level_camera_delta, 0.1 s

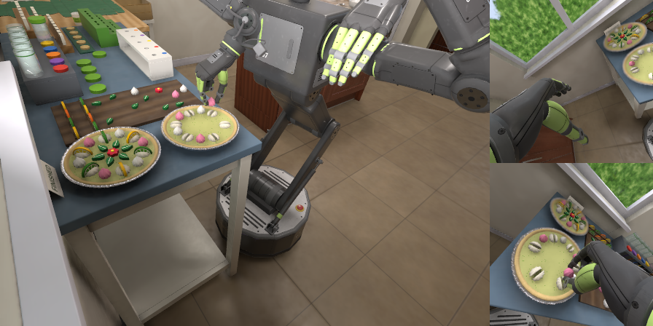R -66 390 684, -3 100 0, -87 -3 -49, 10, tips 15 29 124, 15 62 126, 7 45 67, -10 42 60, -22 40 54. L 211 194 506, 0 100 0, 69 0 73, 96, tips 15 12 123, 21 -106 124, 4 -106 125, -13 -107 122, -28 -104 102. Base. Camera 1339, 5 68 74, 100 -8 0

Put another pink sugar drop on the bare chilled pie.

R527510498500490499490t500507498i501494499m500500500r500499501l501500500 L500500500 B500500500
